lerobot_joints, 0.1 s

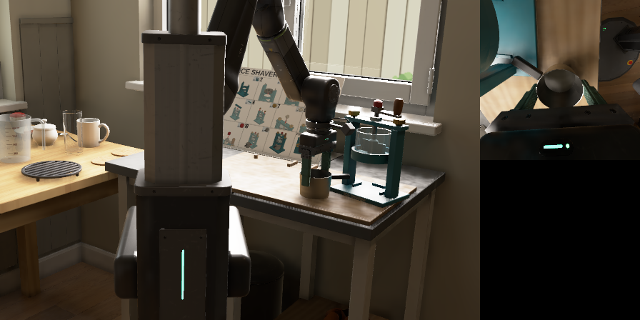R joints 47 36 104 0 41 -93, 292 -341 60, 0 1 -100, -73 69 1, 83. Torso joints 433. Base. Camera -1136 -4 505, 96 -9 -27, -9 -100 3
{"j1.pos": 46.6, "j2.pos": 35.9, "j3.pos": 103.7, "j4.pos": 0.1, "j5.pos": 40.6, "j6.pos": -93.3, "grip.pos": 75, "t1.pos": 433.3, "forward.pos": 0.0, "left.pos": 0.0, "turn_left.pos": 0.0}

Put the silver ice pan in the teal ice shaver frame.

{"j1.pos": 46.8, "j2.pos": 35.0, "j3.pos": 103.7, "j4.pos": 0.4, "j5.pos": 41.1, "j6.pos": -90.3, "grip.pos": 66, "t1.pos": 433.4, "forward.pos": 0.0, "left.pos": -0.1, "turn_left.pos": 0.0}
